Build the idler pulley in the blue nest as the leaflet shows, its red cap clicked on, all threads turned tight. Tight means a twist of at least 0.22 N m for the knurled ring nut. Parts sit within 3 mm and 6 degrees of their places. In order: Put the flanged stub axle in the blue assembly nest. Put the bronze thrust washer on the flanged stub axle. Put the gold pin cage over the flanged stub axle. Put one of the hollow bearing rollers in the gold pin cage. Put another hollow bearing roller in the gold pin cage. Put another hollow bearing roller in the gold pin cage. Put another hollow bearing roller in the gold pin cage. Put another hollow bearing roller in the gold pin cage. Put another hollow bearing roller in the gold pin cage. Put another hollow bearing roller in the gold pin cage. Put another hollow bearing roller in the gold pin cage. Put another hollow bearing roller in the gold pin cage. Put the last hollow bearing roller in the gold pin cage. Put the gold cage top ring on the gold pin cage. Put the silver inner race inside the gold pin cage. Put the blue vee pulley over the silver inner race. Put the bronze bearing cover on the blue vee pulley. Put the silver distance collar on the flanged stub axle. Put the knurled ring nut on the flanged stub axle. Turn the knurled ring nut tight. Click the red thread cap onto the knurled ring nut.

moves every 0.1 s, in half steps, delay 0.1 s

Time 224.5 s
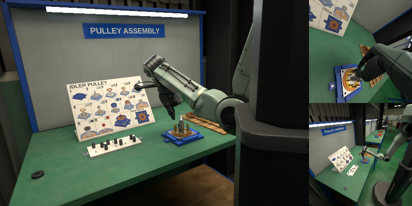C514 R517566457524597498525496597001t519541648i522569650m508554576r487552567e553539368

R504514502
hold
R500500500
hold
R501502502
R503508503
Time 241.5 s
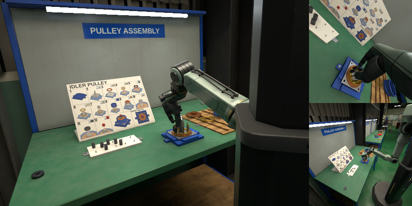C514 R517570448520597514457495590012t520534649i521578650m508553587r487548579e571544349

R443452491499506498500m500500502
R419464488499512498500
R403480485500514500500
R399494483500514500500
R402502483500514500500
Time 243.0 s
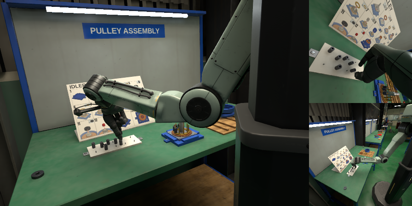C514 R457578437525596508485495599012t520534649i521578650m508553589r487548579e529532367

R503518500
hold
R500500500
hold
Rt500501500i500499500
Rt500505500i500495500
hold
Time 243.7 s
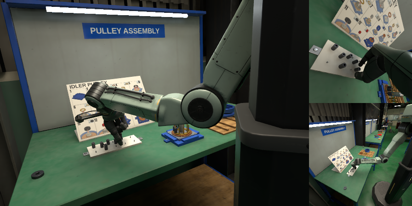C514 R457583437524597508485495599012t520535649i521578650m508553589r487548579e529532366

Rt500505500i501495500
Rt500505500i501495500
Rt500504500i501495500
Rt500502500i500499500
Rt500503499i500496499m500500499
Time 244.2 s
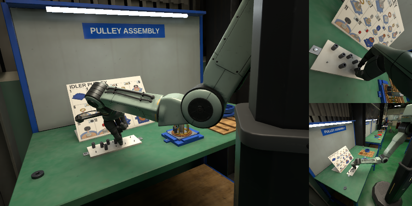C514 R457583437524597508485495599002t520541649i522571651m508553589r487548579e529532366

Rt501507497i501492497m500500497r500500497
Rt501510496i502489496m500500496r500500496
Rt501510497m500500496
R500486500m500500496r500500497
R501468502m500500496r500500497
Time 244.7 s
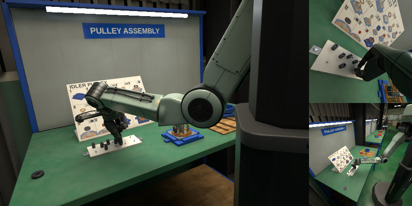C514 R457583437524597508485495599000t520542648i522569650m508553586r487548576e529532366

R508446501500496500500m500500496r500500497
R521432500500490500500m500500496r500501497
R541434502500480500500m500500496r500501497
R562446505499472498500
R570458506499468498500t501510497m500501497r500501497
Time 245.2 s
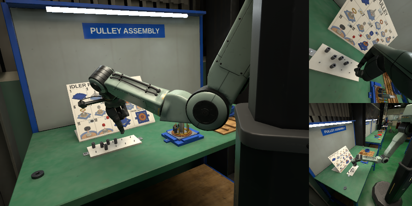C514 R461568438523597511477495597001t520542648i522570650m508553579r487549571e534534366

R569468507500466500500
R568476506500466500500
R566480504499466498500m500500499r500502499
R565484505500466500500
R565488505500466500500
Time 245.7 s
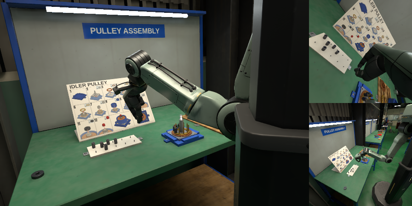C514 R480559440518597517447496584001t520542648i522570650m508554576r487551568e552541361

R565490505500466500500
R565492505500466500500
R566496507499466498500
R569500507499466498500
R573506506499466498500
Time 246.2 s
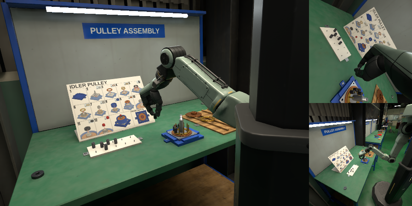C514 R498557442511597522422495562001t520542648i522570650m508554576r487552568e565543355

R577510508500464500500
R577524508500468500500
R572540507502472499500
R551546504500482497500
R523542502499494498500
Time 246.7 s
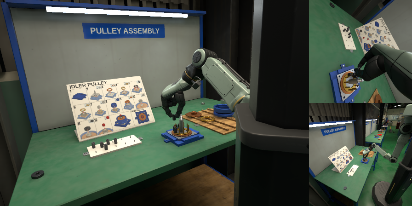C514 R518562444504597525406495535001t520542648i522570650m508554576r487552568e571544350

R506528500
hold
hold
R500500500
hold
R500502500
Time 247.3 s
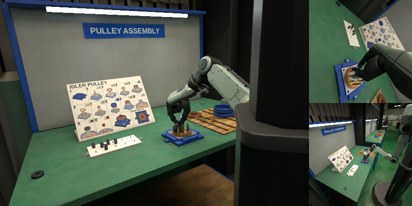C514 R521568444504597525405495532001t520542648i522570650m508554576r487552568e572544348

R500506500
R501512502
R501514502
R500512500
hold
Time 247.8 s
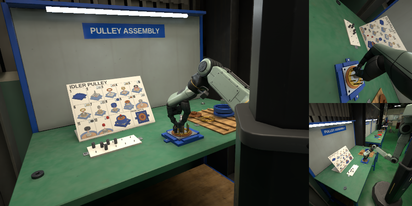C514 R521571444504597524405496532001t520542648i522570650m508554576r487552568e572544348

R500502500
hold
hold
Rt501507498i501494498
Rt500502500i500499500
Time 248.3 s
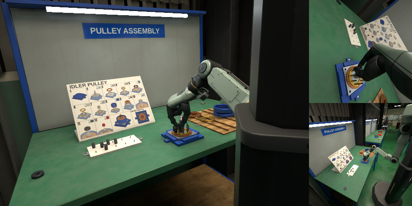C514 R521572444504597525405496532001t520542648i522570650m508554576r487552568e572544347

Rt500499500i500501500
hold
Rt500499500
Rt500499500i500501500
Rt500496500i499504500
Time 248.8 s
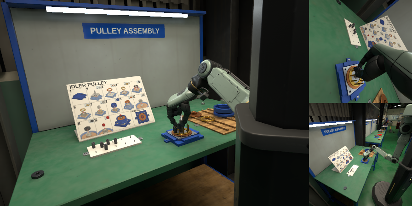C514 R521572444504597525405496532004t520540649i522571650m508554576r487552568e572544347

Rt500495500i499506500m500499505r500498504
Rr500497507
Rm500499509r500497508
R497494500m500500505r500499507
R490476501m499501505r500500505
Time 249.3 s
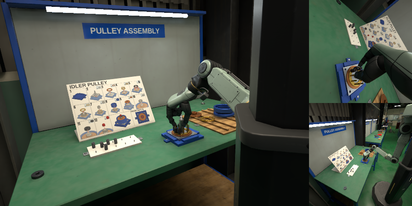C514 R521572444504597525405496532011t520535649i521578650m508553582r487549574e572544347

R476462499500502500500m500500503r500500503
R443464498500506500500m500500503
R414472497500510500500m500500502
R398480497500512500500m500500502
R394488496500514500500m500500502
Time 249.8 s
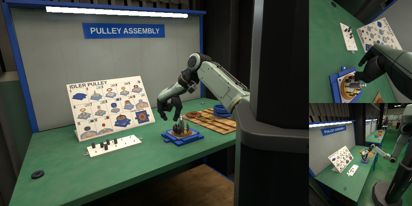C514 R509564444505597524407496536011t520535649i521578650m508553588r487549579e570543353

R391494495501516502500
R391498495501518502500
R392506497501518502500
R392512497500516503500
R392518497500516503500
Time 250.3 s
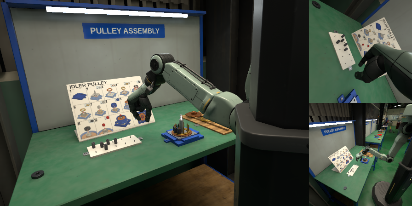C514 R480563443510597524414496551011t520535649i521578650m508553589r487549579e558541361

R397528499501516502500
R405542496501512502500
R421554496501510502500
R453562498
R482560500
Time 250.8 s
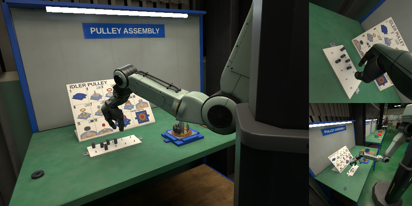C514 R453572441513597522422496562011t520535649i521578650m508553589r487549579e542537367

R498548501
R504532502
hold
hold
R500500500
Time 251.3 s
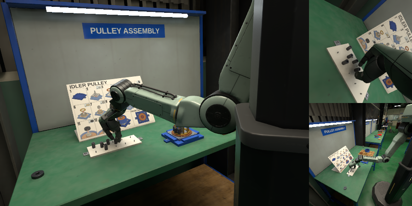C514 R450583441512597522422495562011t520535649i521578650m508553589r487549579e541537367

hold
Rt500502500i500498500
R502500499t500505500i500495500
hold
Rt500504500i501495500
Rt500504500i501495500
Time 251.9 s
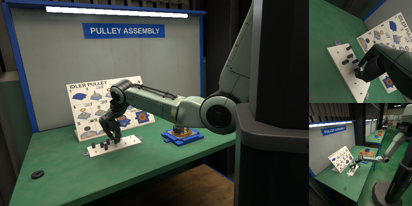C514 R450583441512597522422495562006t520539649i521574650m508553589r487549579e542537366

Rt500504500i501495500
Rt500501500i500499500
Rt500504498i500496498m500500499r500500499
Rt501508497i501492497m500499496r500500496
Rt501510497i501490497
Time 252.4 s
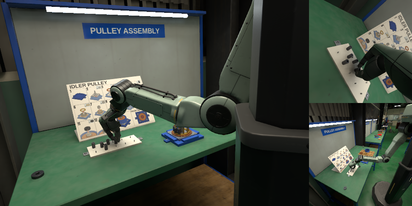C514 R450583441512597522422495562002t520541649i522571650m508553589r487549579e542537366

R501494502m500500496r500500496
R501476502m500500496r500500497
R504456499m500500496r500500497
R517438499500496500500m500500496r500501497
R537430500499490498500
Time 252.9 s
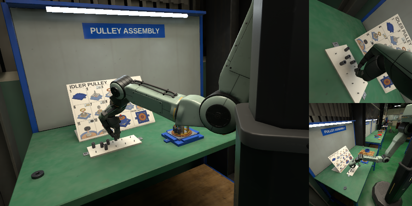C514 R451578441512597522422495562000t519542648i521570650m508552583r487549573e541537367

R568436503499482498500m500500496r500501497
R593448502500476500500
R606464502500472500500m500500497r500501497
R611476501499468498500
R611486501499466498500m500501498r500502498
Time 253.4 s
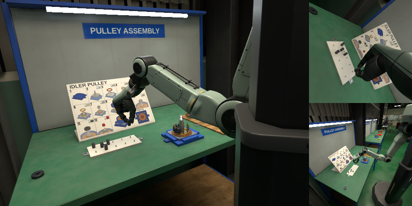C514 R470562442507597525412495547000t519542648i521570650m508552578r487550569e553540364

R612492502499466498500
R613496504499466498500
R612500502499466498500
R613508501499468498500
R610514503497472497500
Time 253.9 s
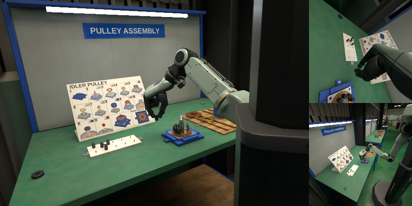C514 R500560442499597526401494516001t519542648i521570650m508554576r487552567e566543359

R603520504499478496500
R588528502500484497500
R557534499499492498500
R528532500
R510520499
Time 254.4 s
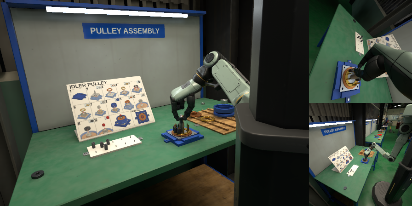C514 R525566443494597525400495498001t519542648i521570650m508554576r487552567e571543356

hold
hold
hold
R500506503
R501512504
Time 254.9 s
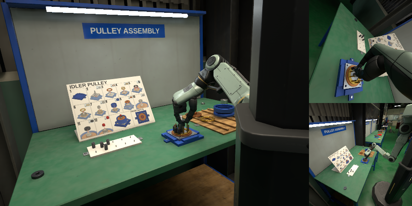C514 R526568443495597525400496498001t519542648i521570650m508554576r487552567e571543355

R501514502
R500514500
R500510500
hold
hold
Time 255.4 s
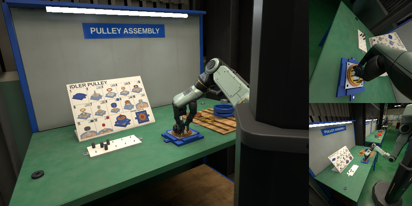C514 R526572444495597524400496498001t519542648i521570650m508554576r487552567e571543355

hold
Rt501505499i501495499
Rt499500500i500499500
Rt500499500i500501500
hold
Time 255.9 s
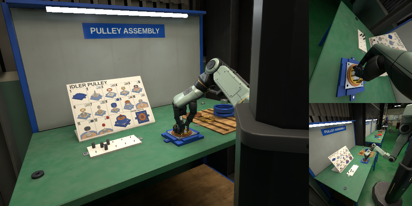C514 R526572444495597525400496498002t519541649i521570651m508553576r487552567e571543355

Rt500499500i500501500
Ri500501500
Rt500495500i499505500m500500501r500500501
Rt500495500i499506500m500500502r500498505
Rm500499509r500498506
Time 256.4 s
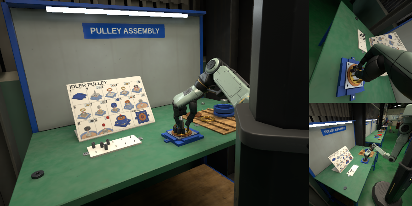C514 R526572444495597525400496498008t519537649i521574650m508553576r487552568e571543355

Rm500499506r500499506
Rm500498506r500499506
Rm500499505r500499506
R497490500r500498505
R492472499
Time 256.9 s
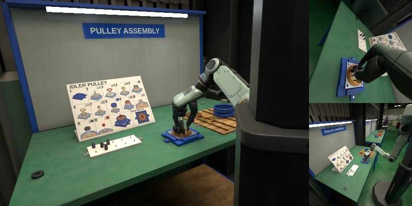C514 R526571444495597524400496498011t519535649i520578651m509551586r487549578e571543355

R470464499498506501500m499501502
R441472498496514501500
R421482499494522502500m500501502
R411490500495530504500m500501501
R409494498494534505500
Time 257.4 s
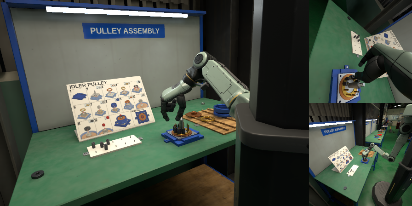C514 R512564443497598522401495511011t519535649i521578651m508552589r487548580e569543357

R416498497494534505500
R422502498495532507500
R423504499495532507500
R426504500494534505500
R428506498494534505500
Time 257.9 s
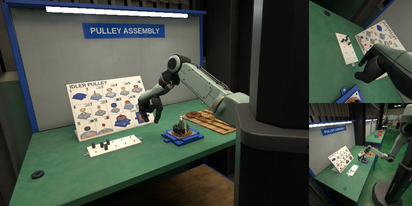C514 R490564442500599516410493542012t519535649i521578651m508553589r487548580e564543359

R428508498494534505500
R428510498494534505500
R426510500494534505500
R425512501494532505500
R421516499494532505500
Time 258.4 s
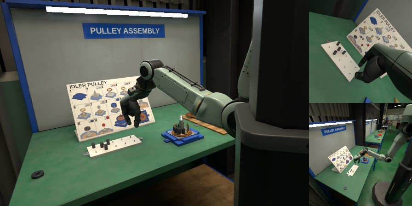C514 R469567442500600509429494570012t519535649i521578651m508553589r487548580e555541363

R414518497494534505500
R412524498495532504500
R415530499495526504500
R432538497498516504500
R460544500500506503500
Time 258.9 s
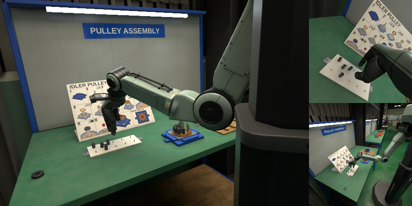C514 R446574441499600503451496587012t519535649i521578651m508553589r487548580e538535369

R486542499
R499534498
R502522499
hold
R501502502
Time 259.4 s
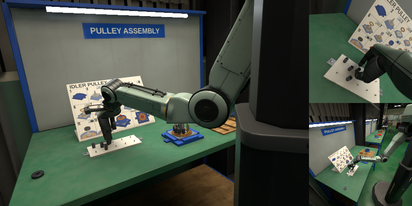C514 R442583440498600503452496588012t519535649i521578651m508553589r487548580e535534369

hold
hold
Rt500503500i500495500
Rt501505500i501493500
Rt500505500i501493499
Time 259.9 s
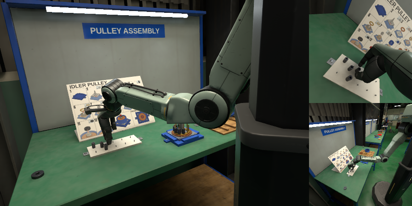C514 R442583440498600503452496588009t519536649i521575651m508553589r487548580e535534369

Rt500504500i501493499
Rt500504500i501494500
Rt500501500i500499500
Rt501504498i501497498m500500499r500501499
Rt501508497i501493497m500500496r500500497
